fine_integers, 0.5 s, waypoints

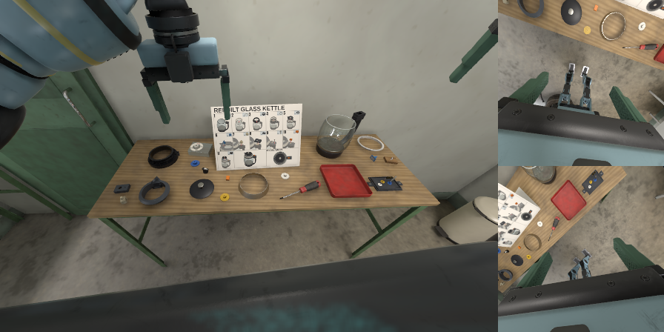R 351 -467 530, 18 -9 -98, -55 -83 -3, 110. L 428 57 460, 0 0 -100, 0 -100 0, 110. Base. Camera 103 -10 636, 69 -8 -72, -12 -99 0
35097,-46681,52957,29631,-8958,3064,11000,42799,5670,46011,31383,-5,21,11000,0,0,0

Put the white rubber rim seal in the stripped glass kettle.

30078,-59550,46347,28267,-13932,2544,11000,42781,5670,46087,31388,-4,42,11000,1,2,0
